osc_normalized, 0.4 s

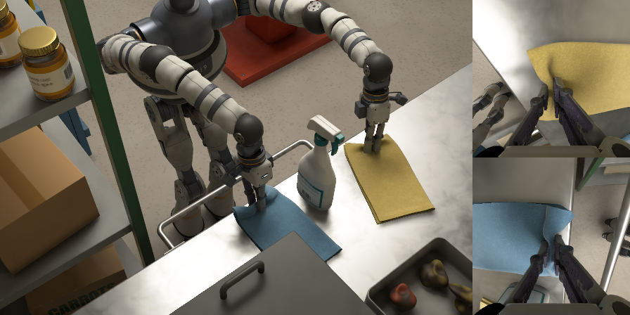R 571 -160 921, 17 0 -99, -99 0 -17, 9. L 604 194 921, 19 -8 -98, 90 -39 20, 8. Camera 1198 -656 2027, -53 37 -76, 60 80 -3

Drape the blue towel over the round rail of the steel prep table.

[-0.046, -0.027, 0.291, -0.017, -0.027, 0.000, 0.92, -0.090, -0.055, 0.413, 0.007, -0.086, 0.078, 0.93]
